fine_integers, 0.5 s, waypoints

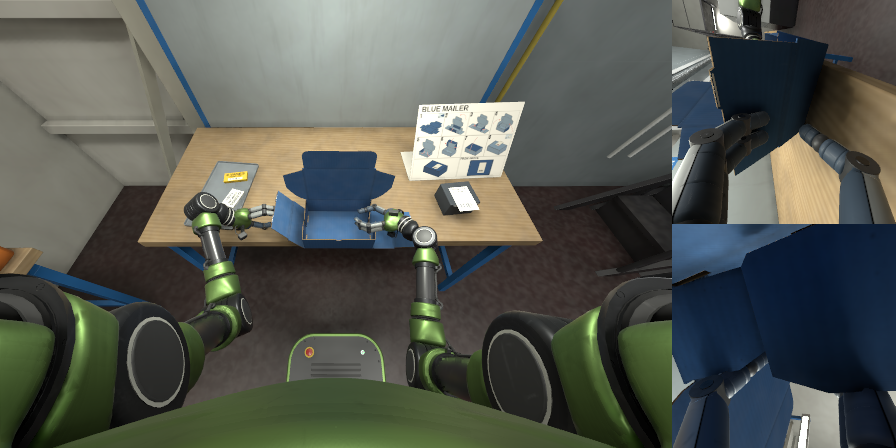R 555 -87 880, 26 95 -19, -96 28 9, 30, tips 0 -24 145, 12 23 146, -12 24 147. L 549 216 879, 21 -95 -23, -5 23 -97, 33, tips 0 26 145, 12 -24 146, -12 -24 146. Base. Head 0 58. Camera 100 1 1556, 53 0 -85, 0 -100 0
55496,-8726,88008,-10698,15424,9951,3024,0,-2373,14483,1152,2349,14632,-1151,2372,14663,54925,21646,87870,-2498,23548,-18537,3291,0,2557,14508,1151,-2440,14635,-1152,-2448,14638,0,0,0,11,10114

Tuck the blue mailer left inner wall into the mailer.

55449,-8663,87178,-10548,15274,10095,3122,0,-2406,14517,1152,2338,14637,-1151,2366,14657,54717,12613,88576,-1166,26253,-13702,3255,0,2563,14500,1151,-2467,14629,-1151,-2467,14629,10,-1,-2,16,10116
